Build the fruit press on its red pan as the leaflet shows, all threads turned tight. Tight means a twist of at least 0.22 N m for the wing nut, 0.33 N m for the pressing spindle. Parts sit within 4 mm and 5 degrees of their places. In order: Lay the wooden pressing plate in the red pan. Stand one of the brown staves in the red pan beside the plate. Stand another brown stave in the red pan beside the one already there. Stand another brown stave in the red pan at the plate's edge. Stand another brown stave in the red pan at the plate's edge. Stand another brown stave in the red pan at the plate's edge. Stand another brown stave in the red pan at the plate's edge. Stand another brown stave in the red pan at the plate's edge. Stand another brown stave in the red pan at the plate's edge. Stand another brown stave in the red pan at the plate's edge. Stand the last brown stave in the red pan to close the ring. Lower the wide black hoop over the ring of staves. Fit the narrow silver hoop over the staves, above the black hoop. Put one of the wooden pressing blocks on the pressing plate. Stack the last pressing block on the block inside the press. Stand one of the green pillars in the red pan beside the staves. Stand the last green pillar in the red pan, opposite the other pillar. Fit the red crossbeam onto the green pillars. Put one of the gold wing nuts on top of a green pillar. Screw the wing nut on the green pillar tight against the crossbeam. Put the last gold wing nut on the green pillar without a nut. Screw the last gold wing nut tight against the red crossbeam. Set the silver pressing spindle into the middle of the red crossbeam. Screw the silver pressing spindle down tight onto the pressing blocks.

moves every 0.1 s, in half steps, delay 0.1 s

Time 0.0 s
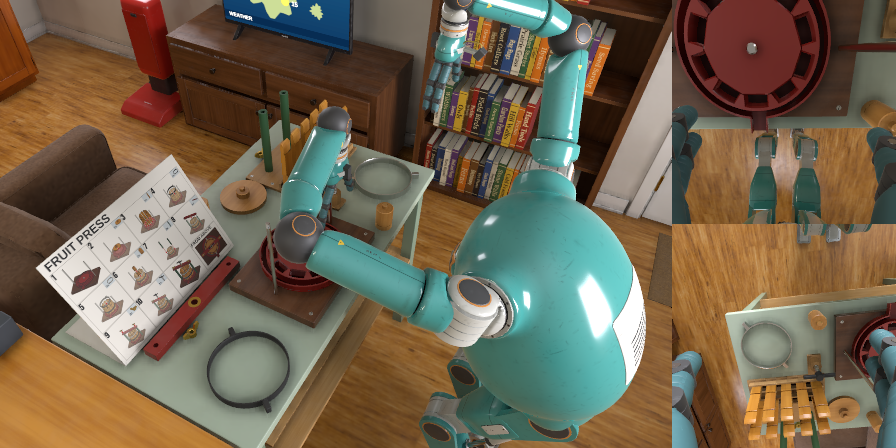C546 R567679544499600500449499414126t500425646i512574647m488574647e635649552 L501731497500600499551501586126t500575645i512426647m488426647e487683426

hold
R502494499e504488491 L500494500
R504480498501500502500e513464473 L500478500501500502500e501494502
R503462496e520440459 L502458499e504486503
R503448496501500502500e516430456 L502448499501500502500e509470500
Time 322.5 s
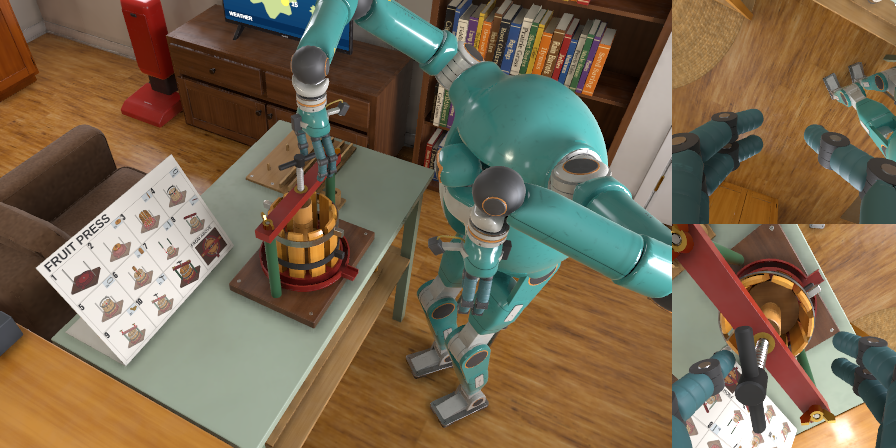C546 R491694492500600499554499416075t500453645i512545646m488546647e511634565 L561689398500600500510500599032t500525646i512476646m488476647e629656381

R523500488500484500500
R528500475500476500500
R527500464500470500500t500504500
R512500459500468500500t500505501
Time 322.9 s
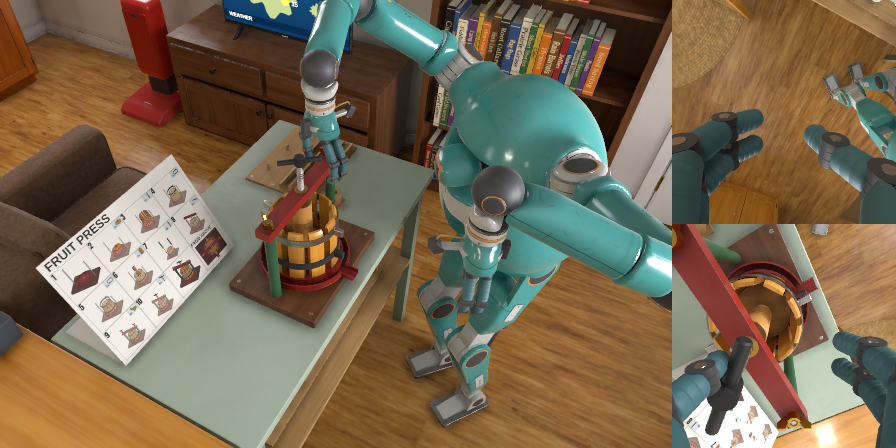C546 R496694488500600500565500424079t500449645i512545646m488546647e511633563 L561689399500600500510500599032t500525646i512476646m488476647e629656381

R497502462500466500500t500506501
R477502472498466500500t500507501
R463502487498466500500t500505500
R457502508498466500500
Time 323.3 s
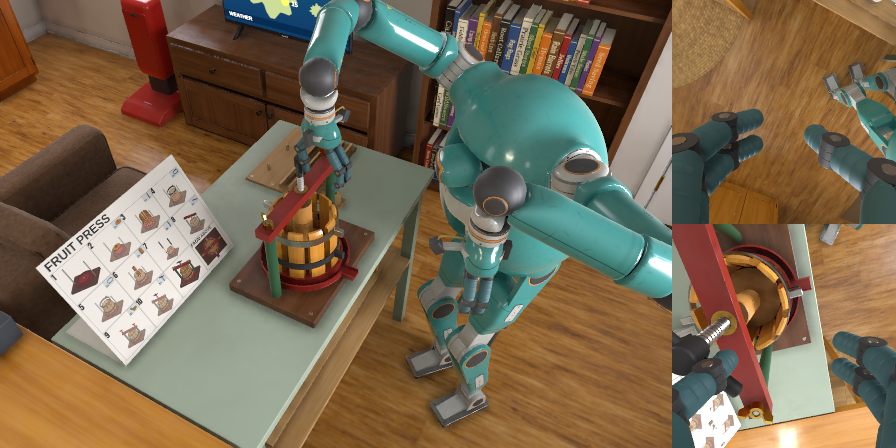C546 R494694481501600500581499442072t500456646i512545646m488546647e510636556 L561689398500600500510500599032t500525646i512476646m488476647e629656381

R458504526500466502500t500499500
R466504543500466502500t500496500
R479504556500466500500t500494500
R496504565500466500500t500491500
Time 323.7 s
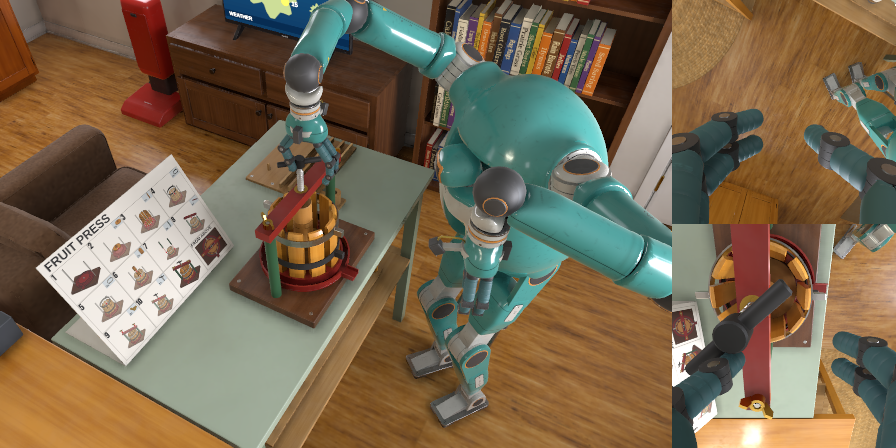C546 R488694486500600500592500461068t500461646i512545646m488546647e508639559 L561689398500600500510500599032t500525646i512476646m488476647e629656381

R514502565500466500500t500491500
R531502558500468500500t500492499
R544502542502468500500e508492545
R550502522502468500500
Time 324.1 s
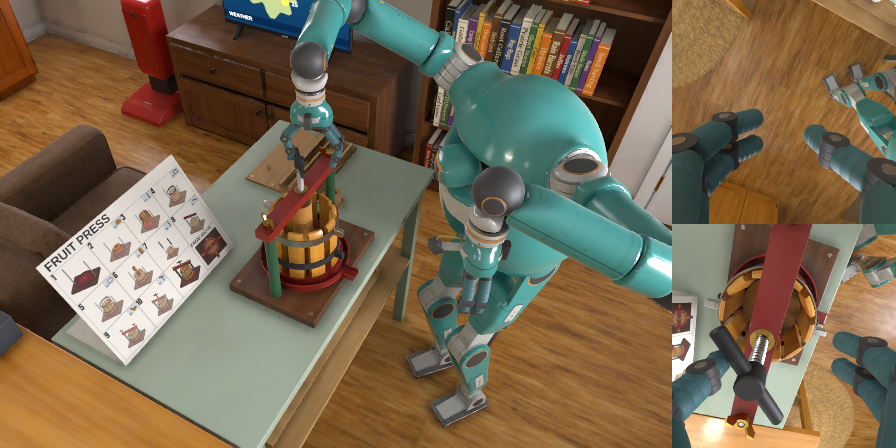C546 R491695499500600499599500489080t500448645i512545646m488546647e508639572 L561689398500600500510500599032t500525646i512476646m488476647e629656381

R548500502500468500500t500503500
R539500483500468500500t500506501
R525500470500466500500t500508501
R507500463500466498500t500509501
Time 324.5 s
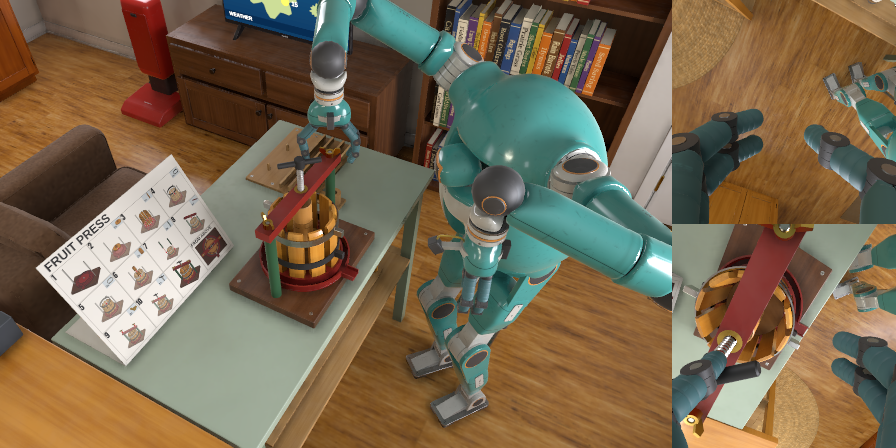C546 R500695499500600500599500513081t500447645i512545646m488546647e509638575 L561689399500600500510500599032t500525646i512476646m488476647e629656381

R487502461500466498500t500507501
R467502469498464500500
R452502484498466502500
R444502503500466500500t500496500
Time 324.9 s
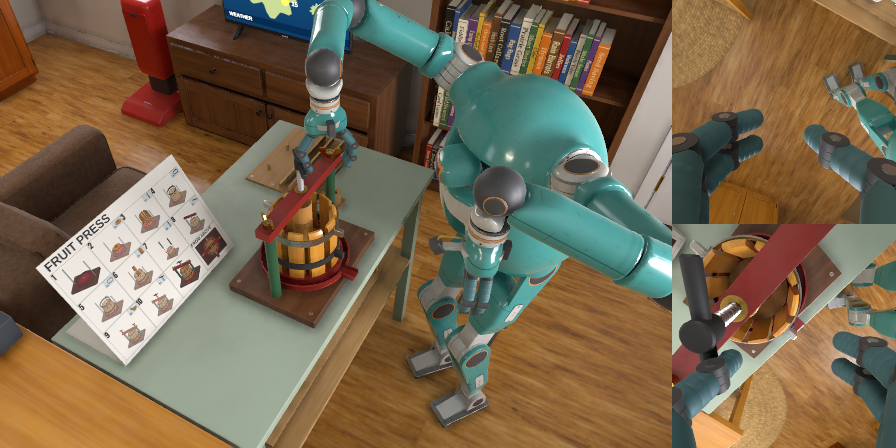C546 R496696493501600500592499538069t500459646i512545646m488546647e507641568 L561689398500600500510500599032t500525646i512476646m488476647e629656381

R442502521500466500500t500494500
R449502539498468502500t500492500
R460504552498468502500t500491500
R477502560500468502500t500493499
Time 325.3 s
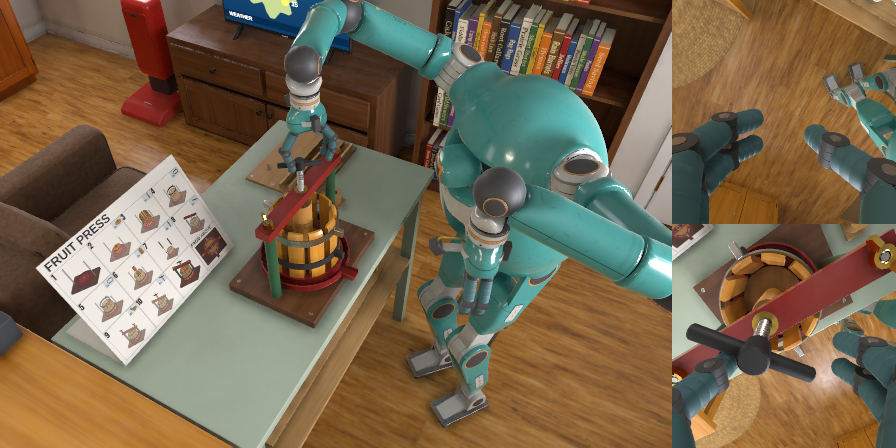C546 R486696498501600500580500560074t500454646i512545646m488546647e505644570 L561689398500600500510500599032t500525646i512476646m488476647e629656381

R495502563500468500500e507500554
R514502551500468500500
R527502538500468500500t500504500
R536502519502468500500t500506501
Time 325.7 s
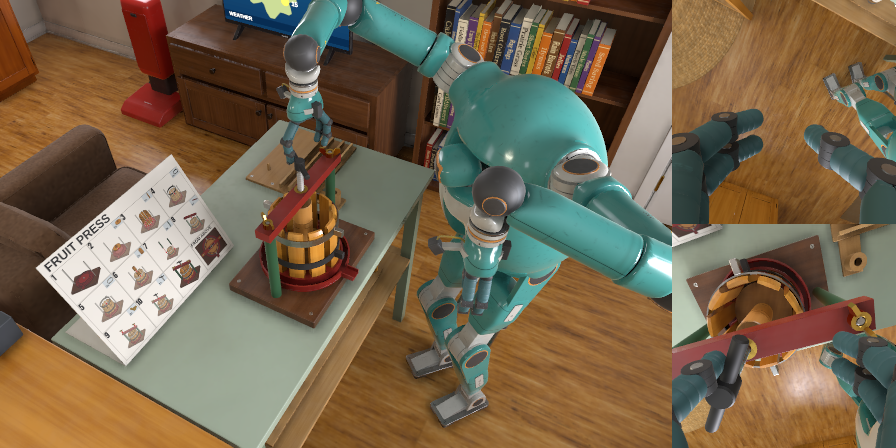C546 R487697509500600500562500578082t500446645i512545646m488546647e506645581 L561689398500600500510500599032t500525646i512476646m488476647e629656381

R538500501502468500500t500508501
R530500481500466500500t500509501
R519500466500464500500t500507500
R500502456500464498500
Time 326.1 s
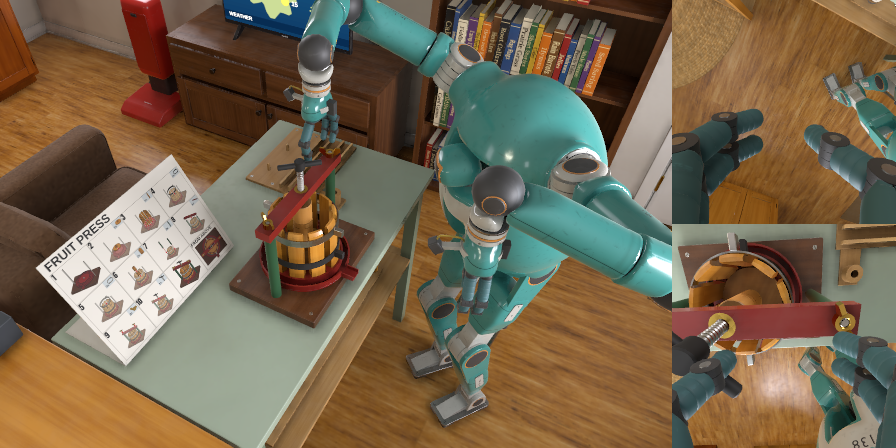C546 R493697509500600500542500591073t500455646i512545646m488546647e506645583 L561689399500600500510500599032t500525646i512476646m488476647e629656381

R482502453500466498500
R462502459498466500500t500496500
R447502469498466500500t500494500
R436502485498468502500t500491500
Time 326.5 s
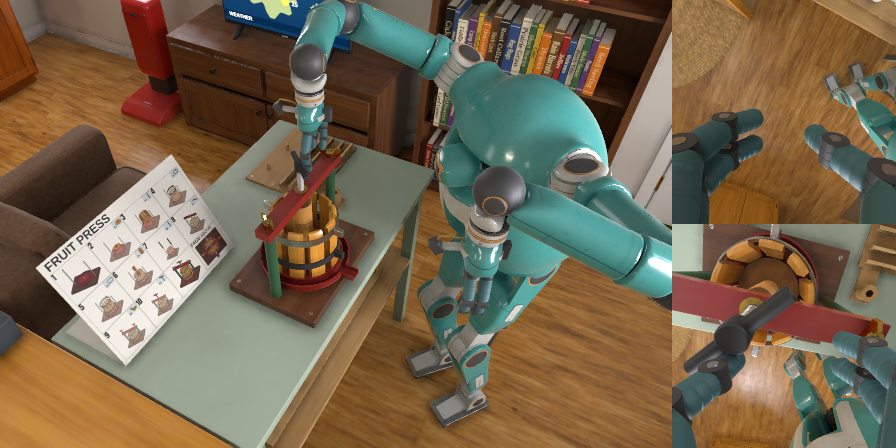C546 R488697501501600500517499599068t500460645i512545646m488546647e504647574 L561689398500600500510500599032t500525646i512476646m488476647e629656381

R434504506500468502500t500491500
R440504525500468502500t500493500
R451502538500468500500
R470502545500470502500
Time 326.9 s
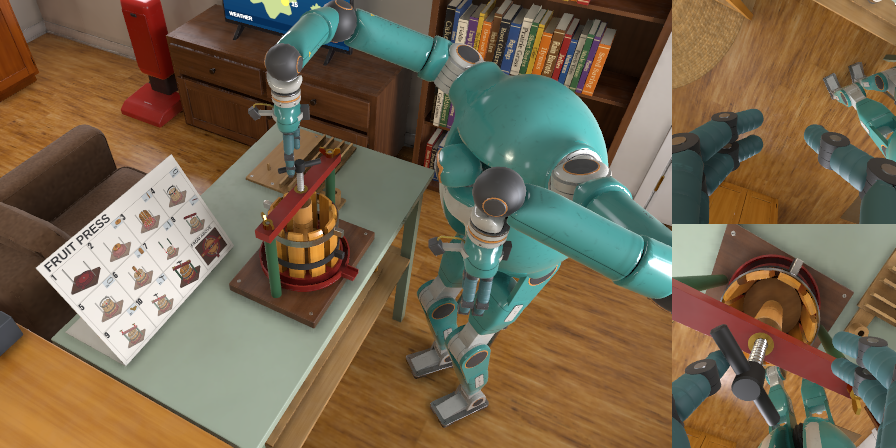C546 R476697502500600501491499600080t500448645i512545646m488546647e502651571 L561689398500600500510500599032t500525646i512476646m488476647e629656381

R490502547500470502500t500504501
R510502541500468500500t500506501e508494541
R523502530500466500500t500508501e507496536
R535502511500466500500t500509501
